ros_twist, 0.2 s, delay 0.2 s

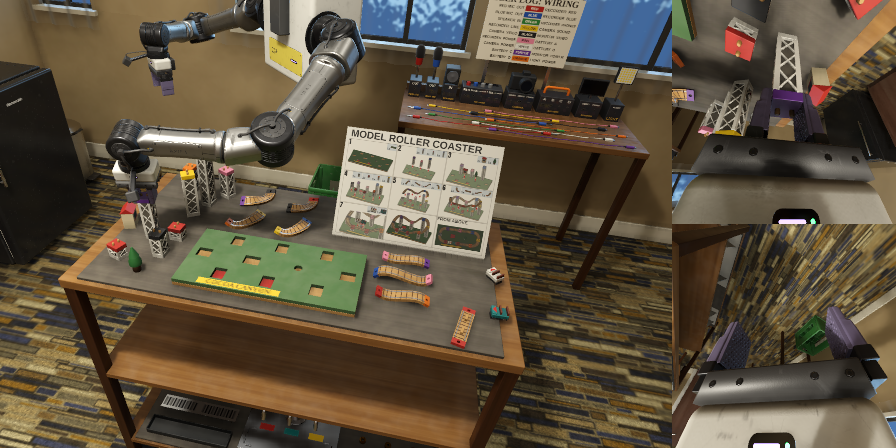R 385 -340 207, 0 0 -100, 0 -100 0, 94. L 613 218 138, -11 -18 -98, 85 -52 1, 29. Base. Camera 791 1279 782, -48 -65 -58, -83 56 6

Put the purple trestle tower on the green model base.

right_twist: {linear: {x: 0.000, y: 0.000, z: 0.000}, angular: {x: 0.00, y: 0.00, z: 0.00}}
right_gripper: {position: 0.094}
left_twist: {linear: {x: -0.072, y: 0.067, z: 0.141}, angular: {x: 0.02, y: 0.01, z: -0.11}}
left_gripper: {position: 0.000}
cmd_vel: {linear: {x: 0.000, y: 0.000}, angular: {z: 0.00}}
